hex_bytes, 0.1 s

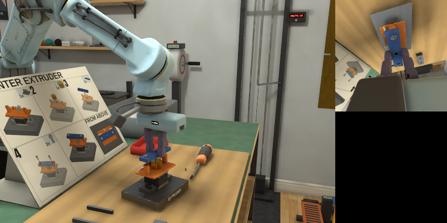R -35 246 669, 0 100 0, 84 0 -54, 21. Base. Camera 361, 0 23 97, 100 0 0

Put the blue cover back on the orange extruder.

80080081A800800800FFF800800800
